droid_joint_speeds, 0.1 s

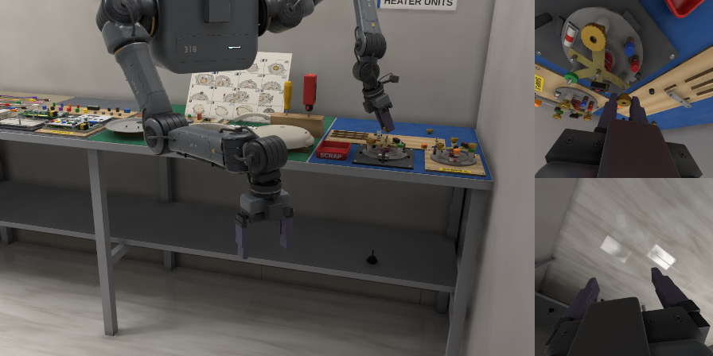R joints 30 -7 -11 69 0 -100 13, 587 -120 -3, 0 0 -100, 0 -100 0, 94. L joints 17 121 -72 134 -33 -35 1, 172 593 90, 11 44 -89, -97 25 0, 25. Torso joints 537. Base. Camera 1499 -656 531, -81 48 -34, 50 86 2

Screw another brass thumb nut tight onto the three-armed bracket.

[0.00, 0.00, 0.00, 0.00, 0.00, 0.00, 0.00, 0.00, -0.02, -0.07, 0.00, -0.05, 0.00, -0.03, 0.00, 0.83, 0.000, 0.000, 0.000, 0.00]
